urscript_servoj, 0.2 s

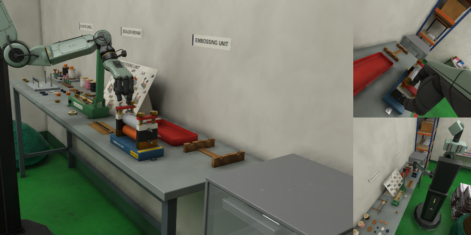R joints -73 14 92 -34 -89 62, 344 484 185, 1 0 -100, 99 11 1, 25, tips 20 27 148, 19 91 151, 8 53 90, -13 49 80. Torso joints 828. Base. Camera 1737 -219 534, -79 55 -26, 57 82 3
servoj([-1.2664, 0.2446, 1.6031, -0.5908, -1.5534, 1.0780])
rq_move(199)
set_thumb([0.020, 0.027, 0.148])
set_index([0.019, 0.091, 0.151])
set_middle([0.008, 0.053, 0.090])
set_ring([-0.013, 0.049, 0.080])
set_torso([0.828])
set_base([0.000, 0.000, 0.0000])

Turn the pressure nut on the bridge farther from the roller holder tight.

servoj([-1.3092, 0.2744, 1.5580, -0.5987, -1.5659, 1.1152])
rq_move(208)
set_index([0.020, 0.082, 0.149])
set_base([0.000, 0.000, -0.0003])
